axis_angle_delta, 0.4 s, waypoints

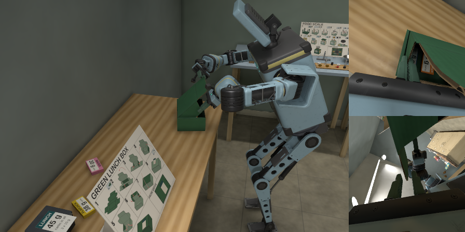R 454 -97 223, -3 100 1, -71 -2 -70, 23. L 471 118 126, 70 2 -72, 7 -100 4, 2. Base. Camera 545 1534 904, 4 -87 -50, -100 -4 -2

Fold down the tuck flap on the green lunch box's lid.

right position: 0.0 1.9 0.0; rotation: -0.53 -0.45 -0.72 0.1; gripper: 0.0
left position: 0.0 0.0 -0.1; rotation: -0.65 0.69 0.33 0.2; gripper: 2.2
base: 0.0 0.0 0.0
